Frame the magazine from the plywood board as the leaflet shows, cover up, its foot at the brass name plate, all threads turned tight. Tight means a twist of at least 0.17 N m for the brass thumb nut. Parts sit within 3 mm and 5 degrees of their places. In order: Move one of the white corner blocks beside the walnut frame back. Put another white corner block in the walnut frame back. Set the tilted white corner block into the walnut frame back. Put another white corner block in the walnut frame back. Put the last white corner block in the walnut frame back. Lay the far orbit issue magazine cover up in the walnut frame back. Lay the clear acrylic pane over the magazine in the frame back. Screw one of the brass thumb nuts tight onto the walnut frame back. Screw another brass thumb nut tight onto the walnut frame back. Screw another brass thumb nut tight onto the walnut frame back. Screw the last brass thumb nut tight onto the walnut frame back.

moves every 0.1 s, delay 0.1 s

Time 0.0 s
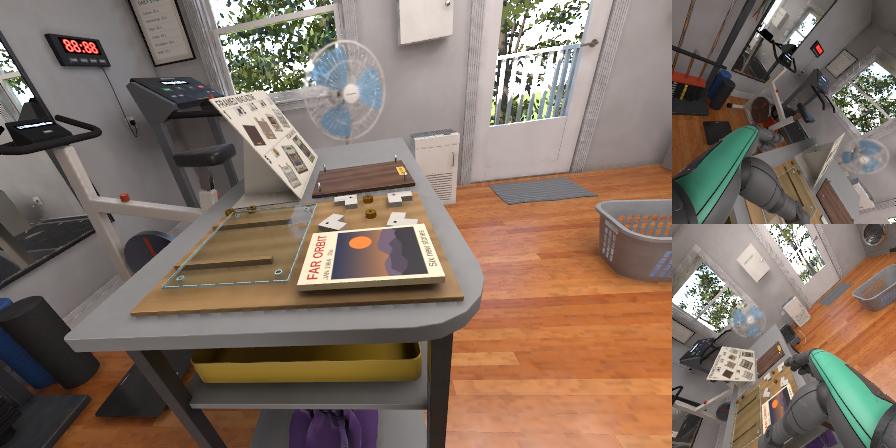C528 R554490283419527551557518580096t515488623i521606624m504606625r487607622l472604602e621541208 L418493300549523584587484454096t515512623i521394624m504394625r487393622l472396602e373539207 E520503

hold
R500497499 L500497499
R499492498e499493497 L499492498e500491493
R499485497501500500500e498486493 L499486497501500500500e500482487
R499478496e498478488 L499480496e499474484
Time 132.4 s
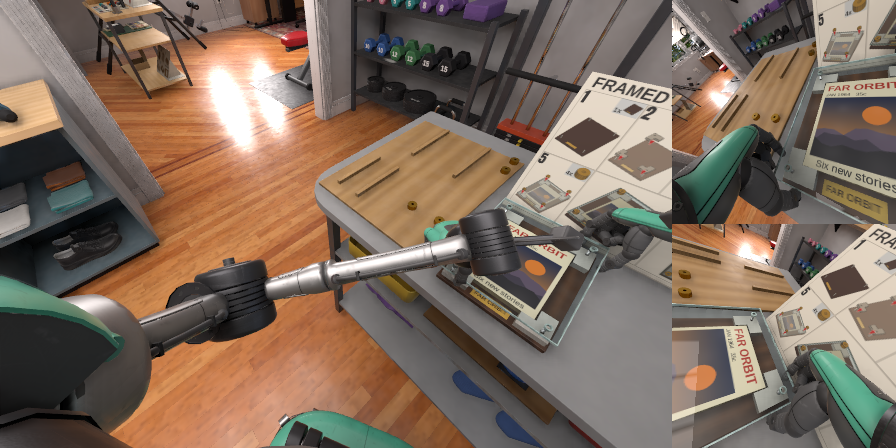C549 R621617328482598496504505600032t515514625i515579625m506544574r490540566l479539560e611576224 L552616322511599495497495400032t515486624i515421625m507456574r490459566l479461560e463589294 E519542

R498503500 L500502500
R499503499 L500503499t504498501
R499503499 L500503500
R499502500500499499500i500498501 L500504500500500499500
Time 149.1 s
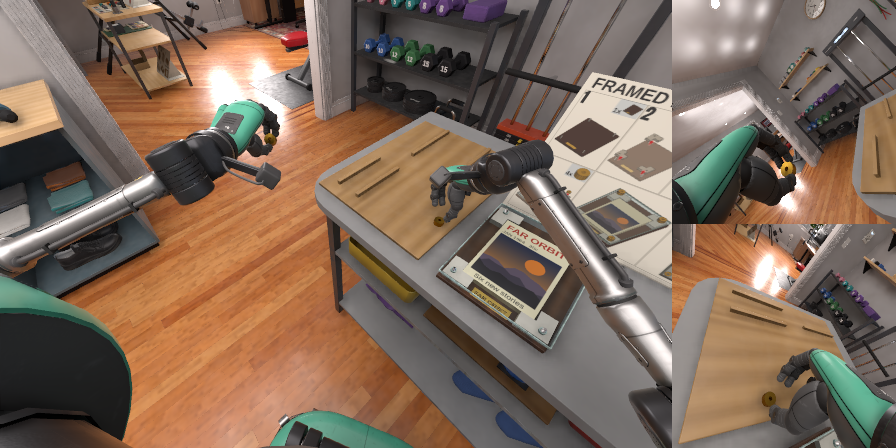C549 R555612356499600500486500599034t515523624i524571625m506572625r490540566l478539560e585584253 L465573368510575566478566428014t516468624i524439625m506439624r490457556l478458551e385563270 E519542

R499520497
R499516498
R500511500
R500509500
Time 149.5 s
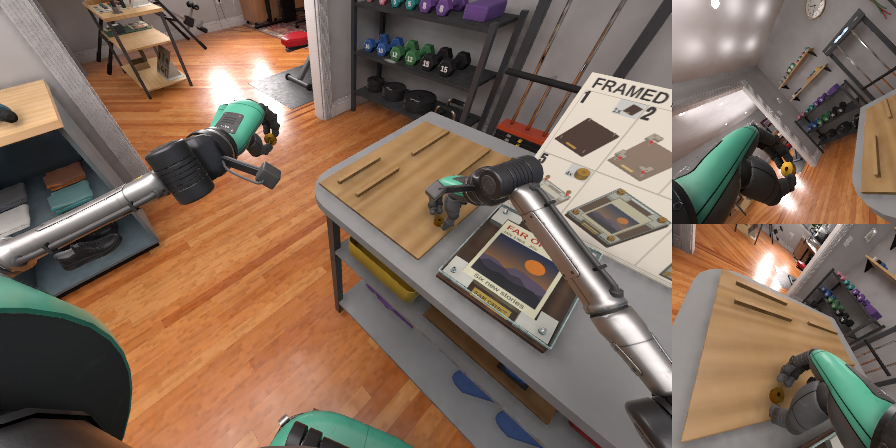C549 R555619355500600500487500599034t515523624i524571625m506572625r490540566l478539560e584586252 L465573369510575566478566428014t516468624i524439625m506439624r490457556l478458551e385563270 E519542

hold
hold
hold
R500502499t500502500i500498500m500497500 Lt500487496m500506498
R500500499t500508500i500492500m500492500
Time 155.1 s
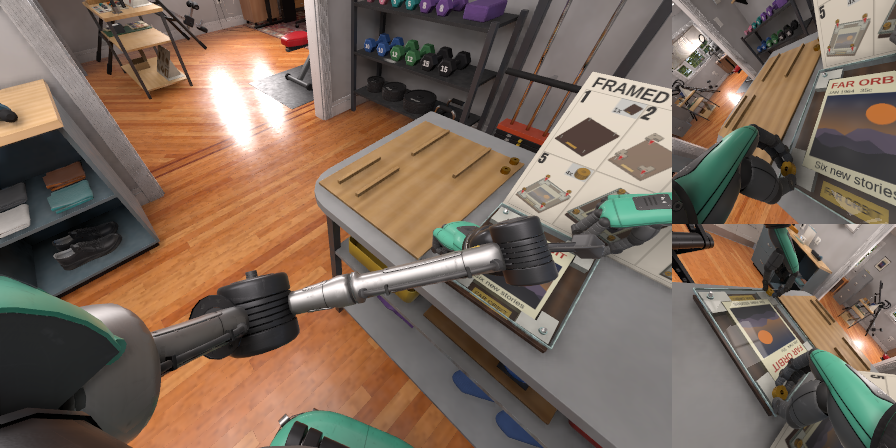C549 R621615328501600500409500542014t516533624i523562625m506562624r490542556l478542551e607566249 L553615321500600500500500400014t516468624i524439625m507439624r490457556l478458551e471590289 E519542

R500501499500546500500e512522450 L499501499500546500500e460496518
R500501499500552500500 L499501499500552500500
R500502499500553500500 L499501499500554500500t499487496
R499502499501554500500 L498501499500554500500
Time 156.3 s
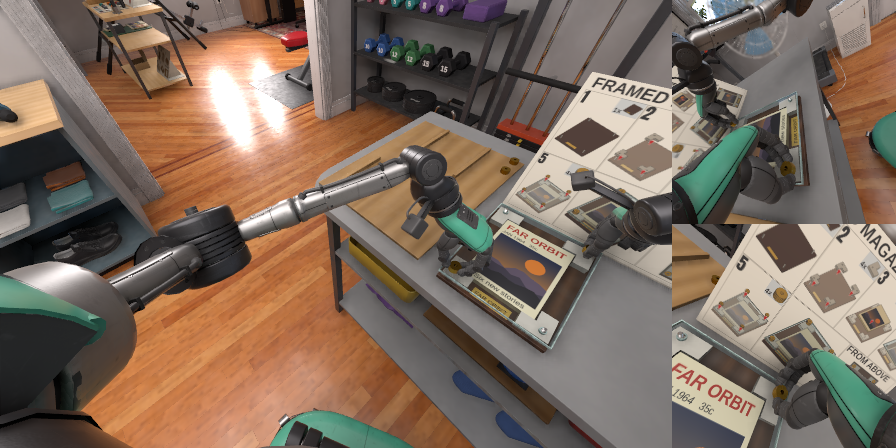C549 R621615328499600500581501558014t515533623i524562625m506562624r490543556l478542551e603585230 L553616322499600501413499549014t515467624i524438625m507438625r490457556l478458551e456575307 E519542

R499501500499552500500 L500501502500552500500
R499501500499544499500 L500501501499544500500
R499501500499534499500 L500501501500533500500e537474496
R499501500499519499500 L500501501500519500500
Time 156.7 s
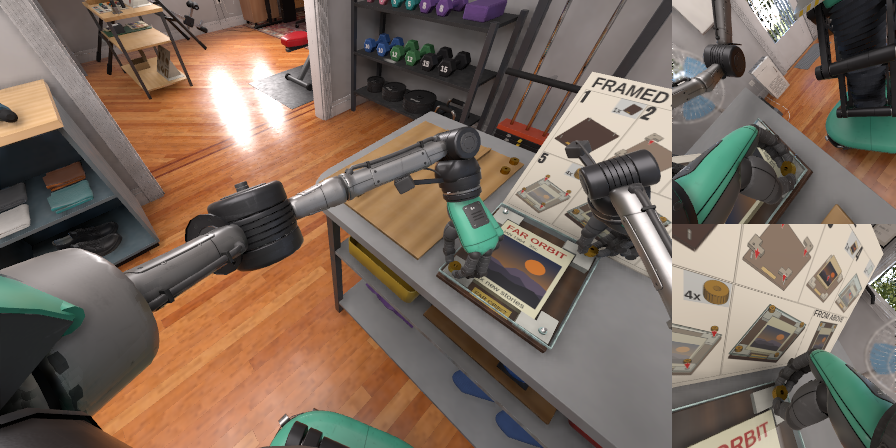C549 R620615329499600501600501492014t515533623i524562624m506562624r490543556l478542551e592585246 L553616322500600500466500594014t515467624i524438625m507438625r490457556l478458551e476566307 E519542

R499501500499508500500
hold
hold
Rt501510497i499496499m500495499 Lt501491497i499506498m499506497
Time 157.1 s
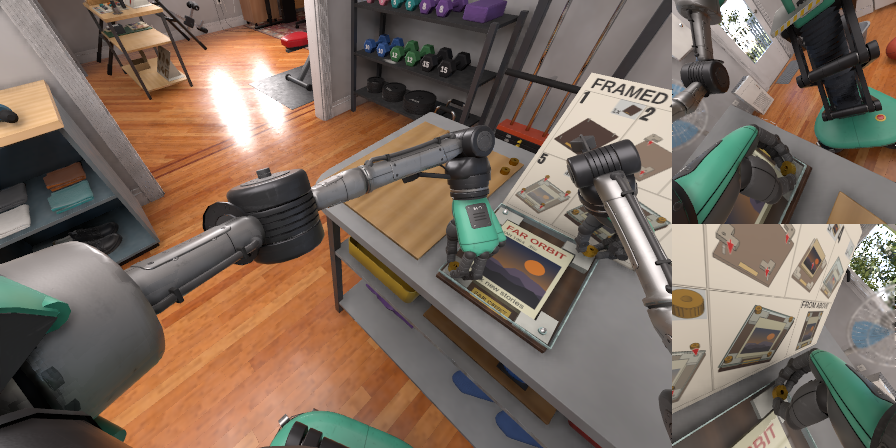C549 R620616329499600500597501475014t515533623i524562625m506562624r490543556l478542551e589583251 L553616322501600499482501598014t515467624i524438625m507438625r490457556l478458551e482561307 E519542

R500501500500499500500t500503499i500499500m500498500 Lt500497499i500502499m500502499e498497503
Rt500499500i500501500m500501500 L500501501501499501500t500501500i500499500m500499500
R500502499500498500500t500499500i500501500 L499501501501497501500t500501500i500499500
R500501500500491500500t500498500i500502500m500502500 L499501501500490500500t500502500i500498500m500498500
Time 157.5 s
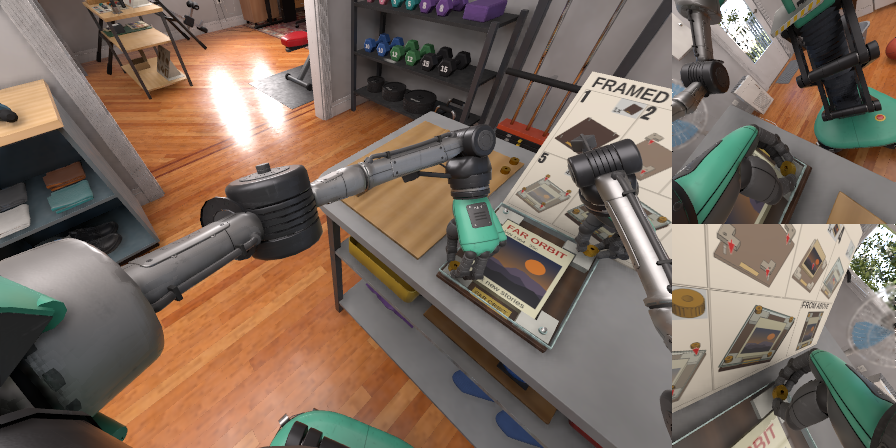C549 R620615329500600500597501476017t515532623i524564625m506563625r490543556l478542551e590583251 L553615322500600500482500598017t515468624i524437625m506437625r490457556l478458551e481560307 E519542

R500500500500481500500t500498500i500502500m500502500 L499501501500481500500t500502500i500498500m500498500e475507508
R499500499500466500500t500498500i500503500m500503500 L499500500500467500500t500506500i500495500m500496500r500501501l500501501
R499500499500454500500t500498500i500502500r500500501l500500501e526505459 L498499499500455500500i499495500m500495500r500503503
R500499499500448500500t500498500r500499501l500499501 L498499499499448500500i499494500m500497500r500502506l501502505e445523503
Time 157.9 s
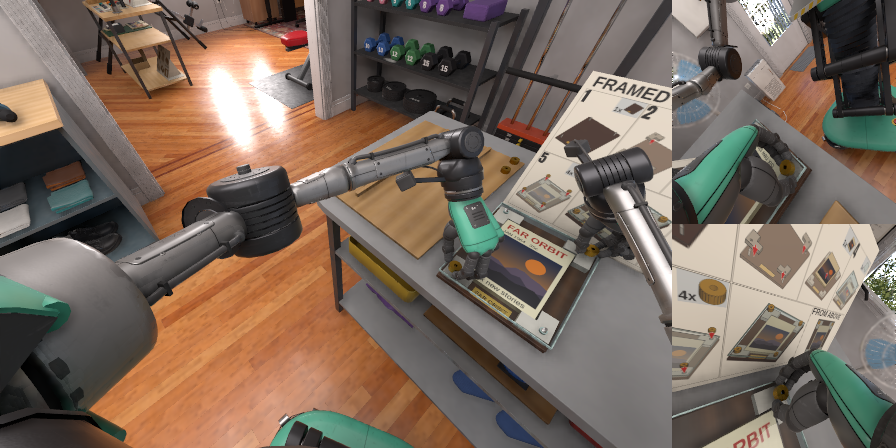C549 R620616329500600500600500502021t515530623i524566625m506566625r490543556l478542551e593586244 L553616322499600501457499590023t515471624i524434625m506434625r490458556l478459551e472563310 E519542

R500499499500447501500r500499501 L499499499499446499500i500497500l501501504
R500499498500447501500r500499502l500500501 L500499498500446499500i500501500r500500503l501502504
R500499499501447501500t500498500i500501500m500501500r500499504l500500502 L500499498500447499500i500503501r500500502l500501503
R501499499501447501500r500500502 L500499497500448499500r500500502
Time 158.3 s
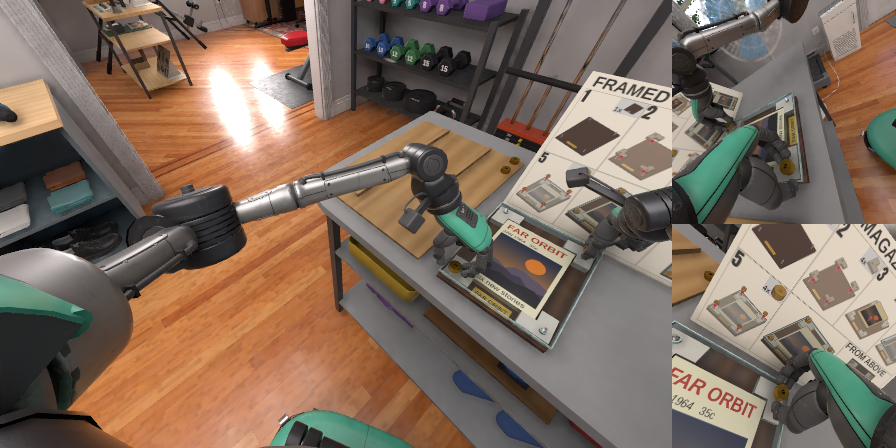C549 R620616328500600498573501569024t515528623i524567625m506567625r490542557l478541552e604584228 L553616322499600500407499537030t515475624i524429625m506431625r490460562l479461556e452571311 E519542

R501499499501447501500r500500502 L500499498500448500500r500500502l500500502
R502499500501448501500t500499501r500500502l501500502 L501500498500447500500r500500502
R503499500501448501500r500499503 L501500499500447500500r500500502
R502499501501447501500r500500502 L501500500500447500500l500499501
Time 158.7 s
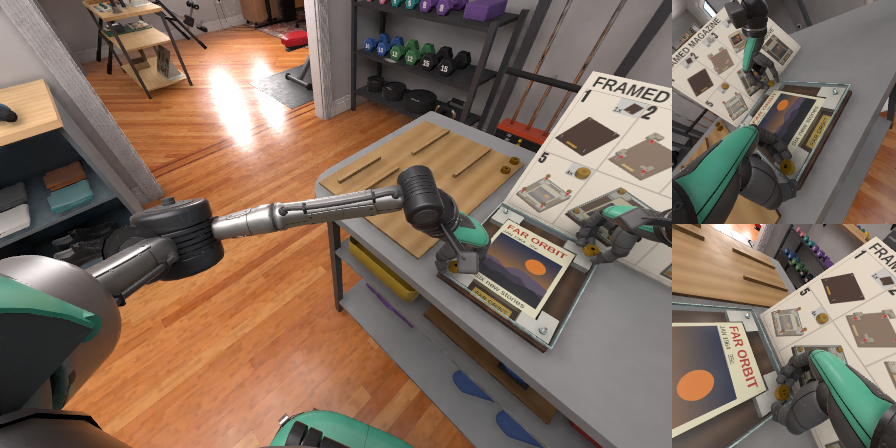C549 R620616328501600498506502600026t515526623i524568625m506568625r490541561l478541554e611578221 L553616321499600500407499464029t515475624i523432626m506431625r490460565l479462559e446575308 E519542

R501499501501447501500r500500502l500500501 L501500500501447501500
R500499502500447501500t500499500r500500502l500500502 L501500500501447501500e540510488
R501499501500449501500i500501501m501501501 L501500500500448501500
R500499501500456501500r500500502 L501499501500456502500e540502488
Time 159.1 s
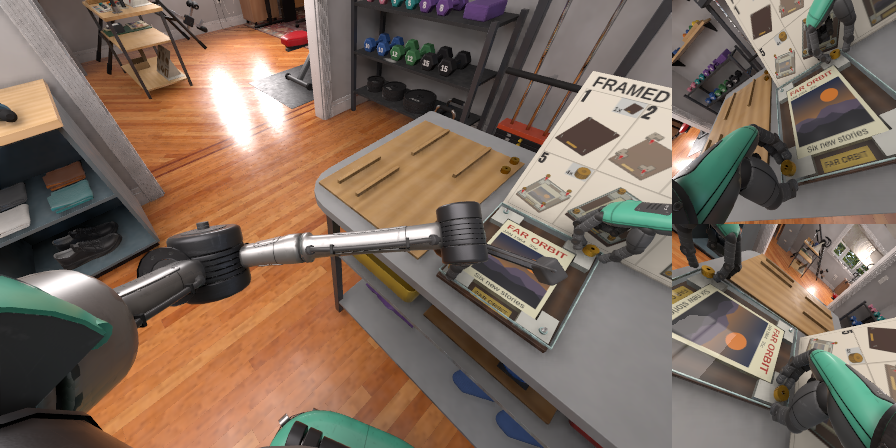C549 R621616328501600499437501578027t515526624i524568625m506568625r490541564l478541556e611573233 L553616321501600499456499410029t515475624i523432626m506431625r490460566l478461560e456581303 E519542

R499499500500467500500l500499501 L501499500500466502500
R499499500500481500500 L500499499501481502500
R500499500
Rl501499501
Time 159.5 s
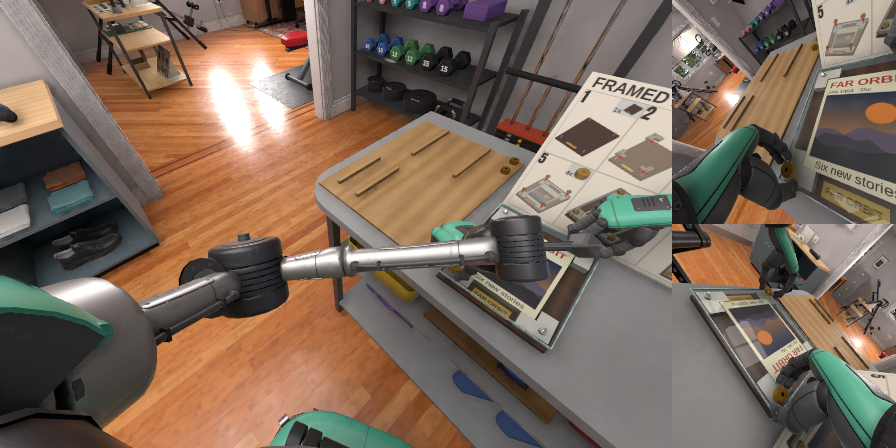C549 R621616328500600500408500539029t515525624i524569626m507569626r490541565l478540558e607565249 L553616321500600499503499400029t515475624i523432626m506431625r490460566l478461560e469582298 E519542

Rr500499501 L500500500500500500500
Rt500502501i500496500m500497500l501499502 Lt500498501i500504500m500502501
Rt500504501i500494500m500494500 Lt500496501i500506500m500507501
R500500501500499500500t500505500i500494500 Lt500495500i500506500m500505500
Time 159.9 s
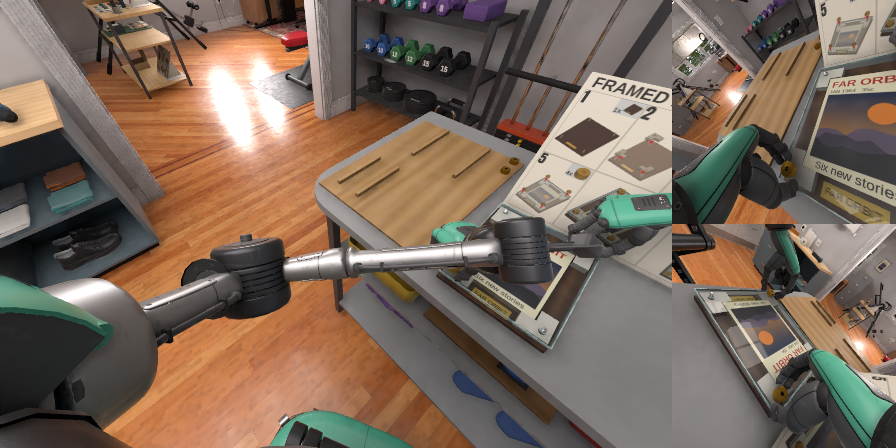C549 R621616328500600500408500538026t515526625i524567626m507567626r490540566l479539559e607564250 L553616321500600500504500400026t515474625i523434626m506432625r490460566l478461560e470582298 E519542

Rt500506500i500495500m500494500 Lt500494500i500505500m500506500
Rt500504499i500497499m500498499 L500500499500499500500t500497499i500502499m500502499
Rt501509497i499496498m499497498r500501498l500500498 Lt500493497i500504498m500503498r500500498l501500499
R501500500500502500500t502515495i499493497m499494497r500500497 L500500499500502500500t501488496i499506498m500504498r500500497l501500497
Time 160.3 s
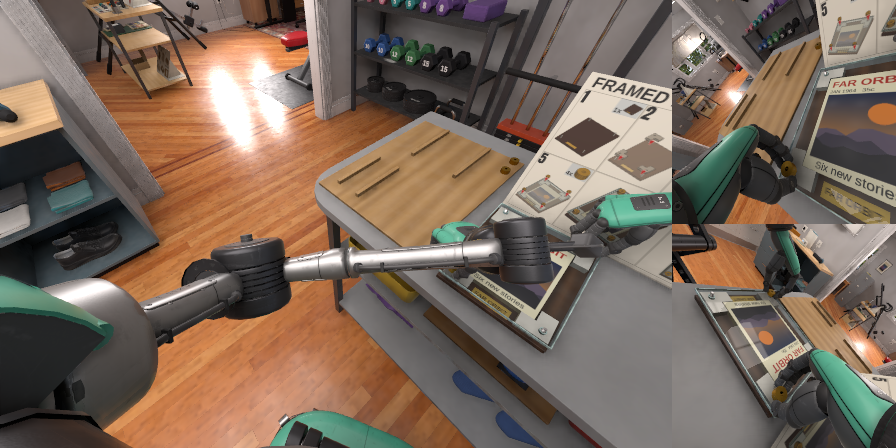C549 R621616329500600500407500537017t515530625i524561625m507562625r490540566l479539560e606564251 L553616321500600500505500400017t515469625i524437626m506438625r490460566l478461560e470582298 E519542

R500499500500510500500t502518494i499492497m499493497r500500497l501500497 L499499500500510500500i499507498r500500497
R499499499500521500500t502516495r500500497 L499499500500520500500t501491498r500500497l501500497
R499499499500535500500r500500497l501501497 L499499500500535500500t501490498i499507498r500500497e468494514
R499499499500546500500i498492498r500500497 L499499499500546499500t500489497i499507498m500504499r500500497l500500498
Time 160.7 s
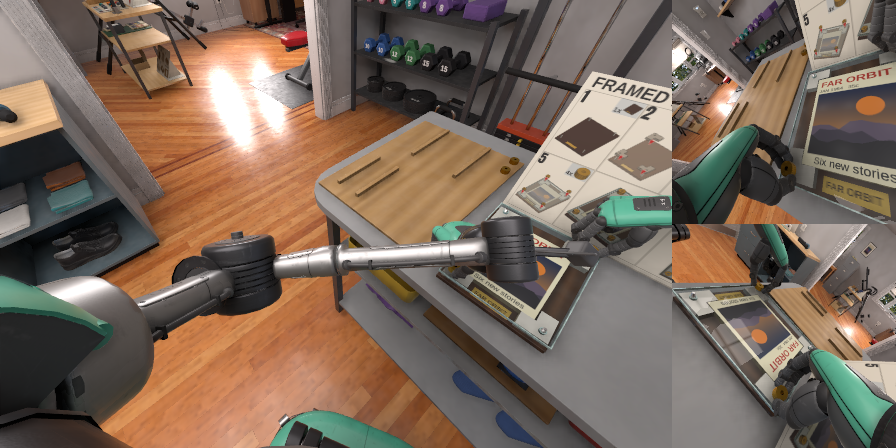C549 R621616329500600500417500555014t514532624i524561625m505561624r490540563l479539556e608567245 L553616321499600500485500401015t516468624i524438625m506439625r490460562l479461556e466582300 E519542

R499499499501551500500r500500497l500500498 L498499499500552499500r500500497l500500498
R498499499501553500500r500500497l500500498 L498499500500553499500t501488496i499508497m499505498l500500498e461485515
R498499499501553500500 L498499500500553499500t501487496i498510497m499506497r500499497l500499498
R498499499501553500500r500501498l500501498 L498499500499553499500t501486496m500507497l500499498
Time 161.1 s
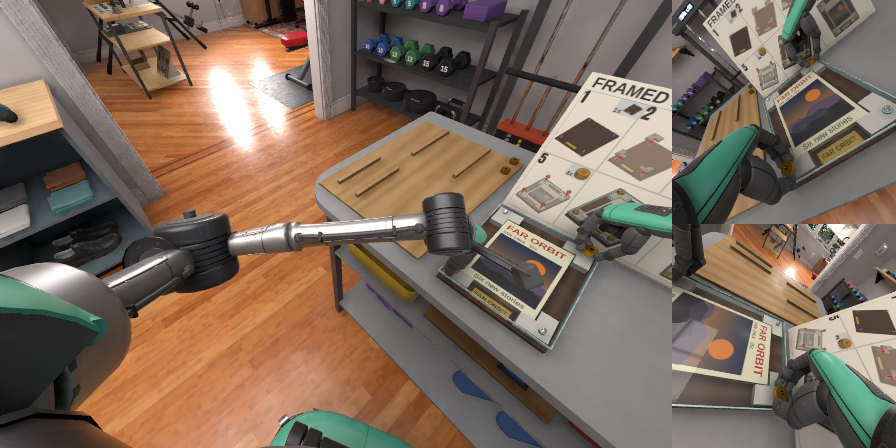C549 R621616328500600499483501599014t514532624i524561625m505561624r490540559l479540553e612575223 L553616321499600501418499443014t516467624i524438625m506439625r491460558l479460553e447576307 E519542

R497499500500553500500 L498499501499553499500
R497499500500553500500 L498499501499553499500r499499499l500499499
R498499501500553499500i498491497r499501499l500501499 L499499502500552499500
R499499501500553499500 L500499502500552499500
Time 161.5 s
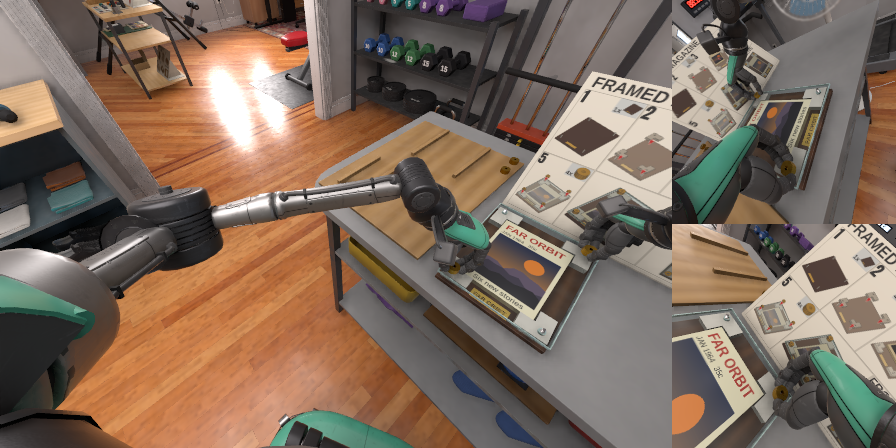C549 R620616328499600500546500589014t514532624i524561625m505561624r490541558l479541552e610579221 L552616322499600500400499505014t516467624i524438626m507439625r490459557l478459552e445570311 E519542

R499499501500553499500 L500499503499553499500r500498499l500499499
R499499501499554499500r500501499 L500499503499554499500
R499499502499554499500 L501499502500554500500
R499499502499552499500 L501499501500552500500
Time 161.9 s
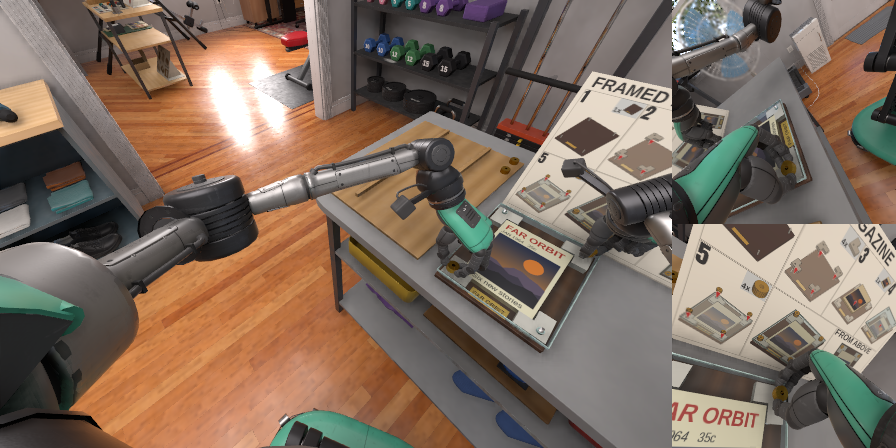C549 R620616328499600501594500533014t514532624i524561625m505561624r490542556l478542551e601585233 L553616322500600500430500572014t516467624i524437626m507439625r490457556l478458551e458567312 E519542

R499499501499544500500 L501499500500544500500
R499499501499533500500 L501499500500533500500e542480491
R499499500499519500500 L500499500500519501500
L500499500
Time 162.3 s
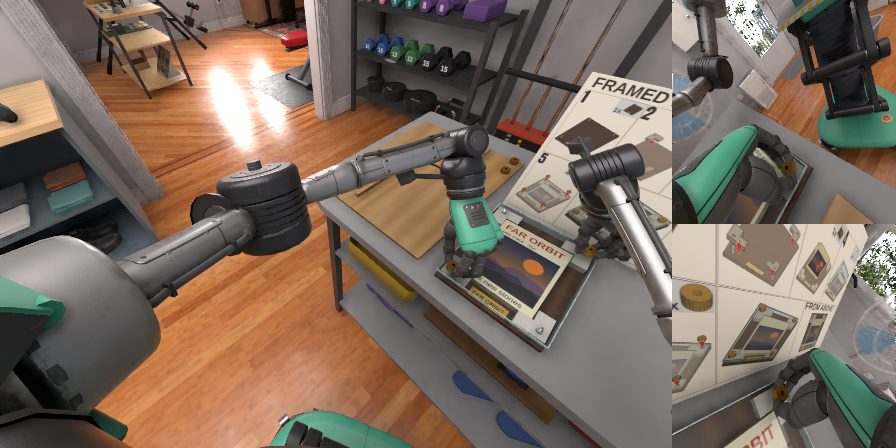C549 R620616329500600501598501478014t514532624i524561625m505561625r490542556l478542551e591584249 L553616323501600500479500598014t517467624i524437626m507439625r490457556l478458551e478560309 E519542

hold
R499499500499500500500 Lt498491497i499508498m499503499
hold
hold
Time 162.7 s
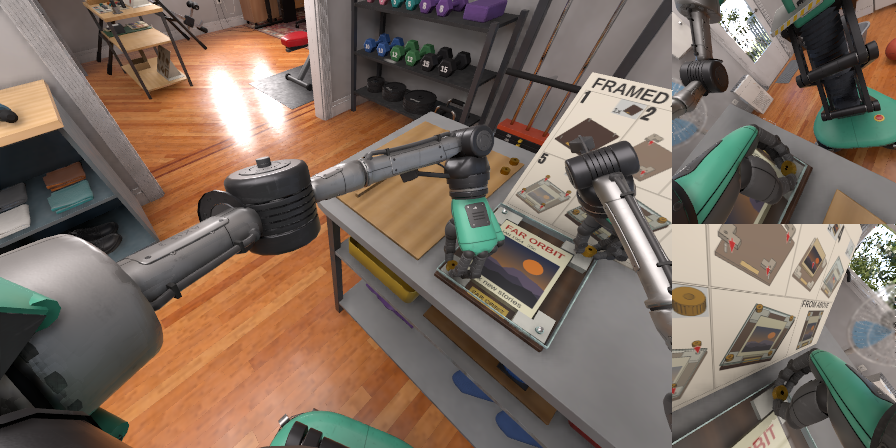C549 R620616329500600500597500475014t514532624i524561625m505561624r490542556l478542551e590583251 L553616323500600500482500598014t516468624i524438626m506439625r490457556l478458551e481559308 E519542

Lt500490497
Lt500488496i498509497m500504498
Rt502508498i499495499m500497499 Lt500494498i499504498m500502499
Rt500499500i500499500m500499500 Lt500501500i501500500m500500501
Ri500501500m500501500 Li500499500m500499500e499496503
Rt500499500i500501500m500501500 Lt500501500i500498500m500498500
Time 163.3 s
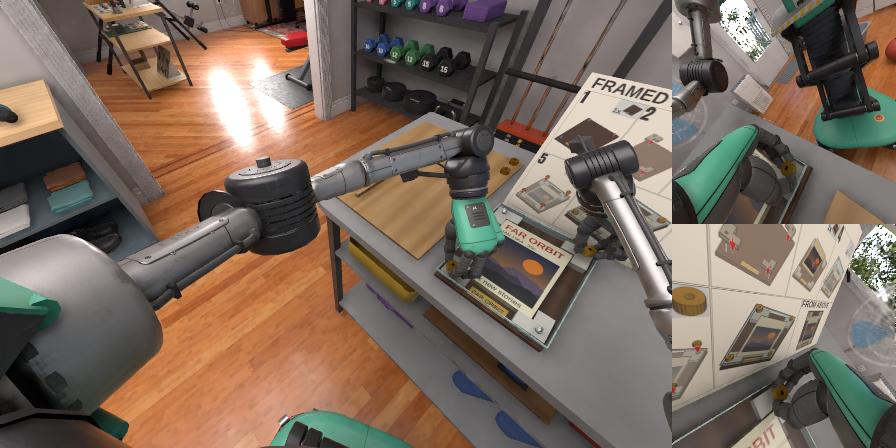C549 R620616329500600500597500475017t514531624i524562626m505562625r490542556l478542551e590583251 L553616322500600500482500598017t516470624i525437626m506438625r490457556l478458551e481558308 E519542

R500499500500495500500t500498500i500502500m500502500 L500499500500495500500t500502500i499498500m500497500
R500499500500486500500t500497500i500503500m500503500 L499499499500486500500t500503500i500497500m500497500
R500500499500473500500t501495500i500505499m500506499r500500503l500500502e517504476 L499500499500473500500t500505500i500495500m500495500r500501504l500502503e466507511
R500500498500460500500m501504500r500499504l500499503 L498500500500460500500l500501503
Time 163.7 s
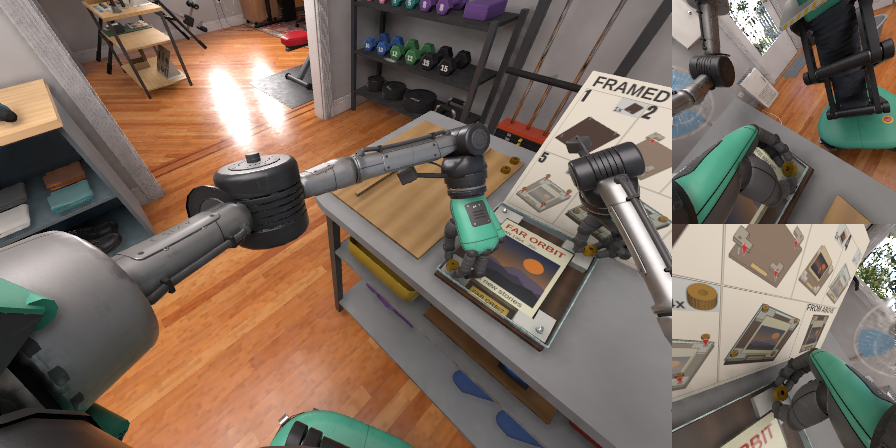C549 R620615329500600500599500488022t514528624i524565626m505565625r490542556l478542551e591584249 L553615322500600500469500595023t516472624i524434626m506435625r490457556l478458551e477558309 E519542

R500499498500451500500i500503500r500497504l501498506 L498500499500451500500t499502500r500502507l501502505
R500499498500447500500r500499505 L498500498499447500500l501501503
R501499499501448500500r500500504l500500503 L499499498499448499500r500499503l500500503e451503505
R501500499501450500500r500501503l500500502 L499499498500450499500i500501500m500499500r500500502l500500503
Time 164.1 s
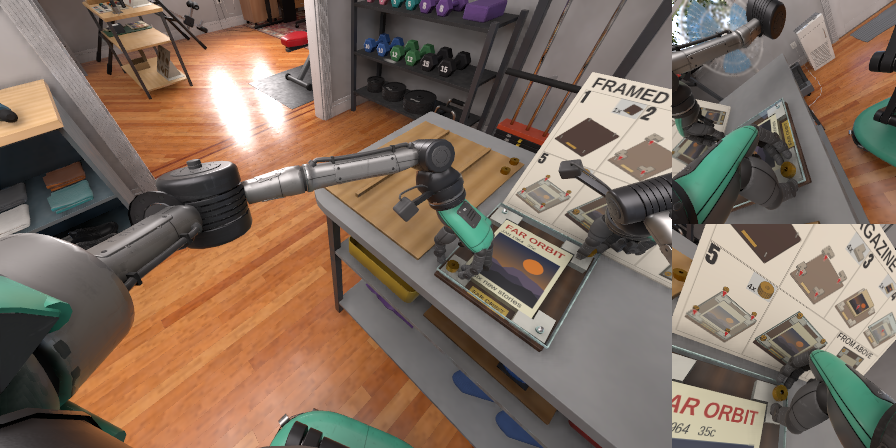C549 R620616328500600499584500554028t515525624i524569625m506568625r490540563l479540557e601585233 L553616322499600500416499554029t515475624i524431626m506432625r490459563l479460556e457563314 E519542

R502499499501452501500r500500502 L499500498500452499500r500500502l500500502
R502499499500453501500r500500502 L500499498500453499500r500501502
R502499500501453501500l500499501 L500500498499453500500l501500501
R502499500501451501500 L501500498499451500500
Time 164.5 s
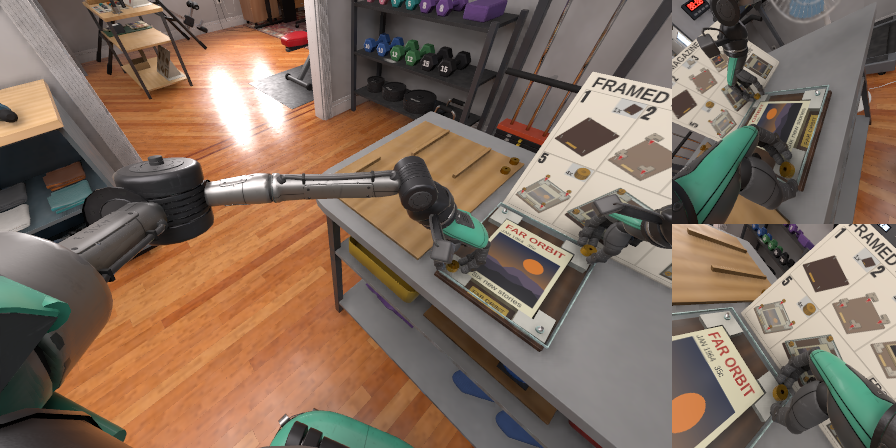C549 R620616328500600499532501595029t515525624i524569625m506568625r490540565l479539559e610580222 L552616322500600500401500489029t515475624i524432626m506431625r490459565l478460558e445562315 E519542

R503499500501449501500 L501500499500449501500
R503499500501448501500 L501500499501447501500l500501501
R502499501501447501500 L501500499501447501500
R502499501500447501500 L502500500501447501500e541514490
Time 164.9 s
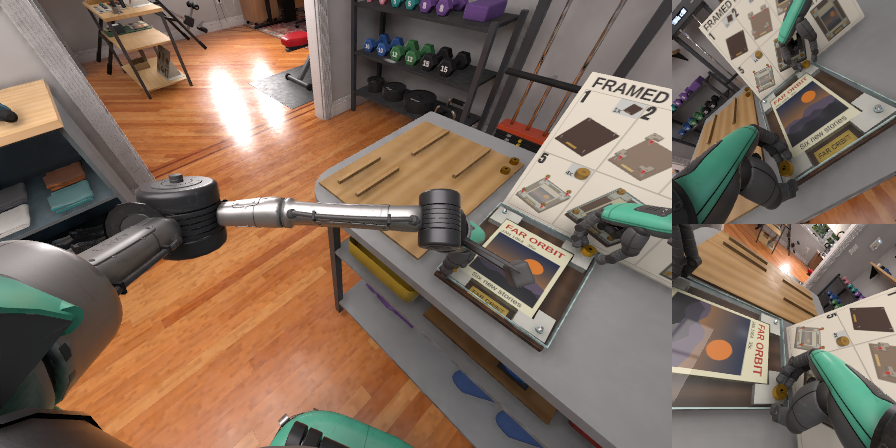C549 R621616328500600500461500592029t515525624i524569625m506568625r490540566l478539559e613575225 L553616321500600499433500426029t515475624i524432626m506431625r490460566l479461560e448567312 E519542

R501499501500449501500 L501500500500448501500
R500499501500457500500 L501501500500455501500
R499499501500467500500 L500500499500466502500
R500499500500481500500 L499500499500481502500
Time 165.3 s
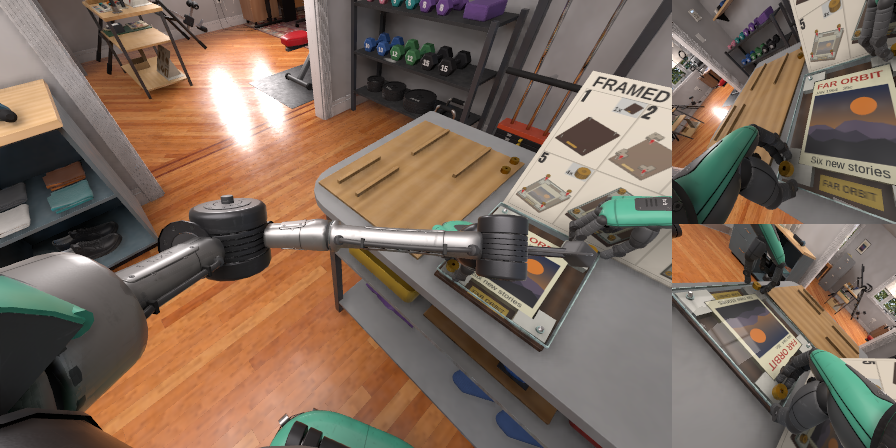C549 R621616328500600500413500548029t515525624i524569625m506568625r490540566l478539559e609568243 L553615321502600500493500400029t515475624i524432626m506431625r490460566l479461560e464573307 E519542

L499500499
hold
hold
hold
hold
